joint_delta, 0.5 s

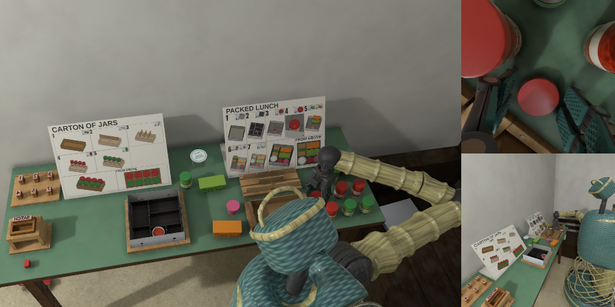R joints 150 94 36 140 -87 -97 126, 431 -410 800, -1 1 -100, -98 -21 1, 61. Torso joints 455. Camera -251 374 2204, 56 -31 -77, -45 -89 3

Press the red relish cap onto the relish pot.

R500502500502494500501479
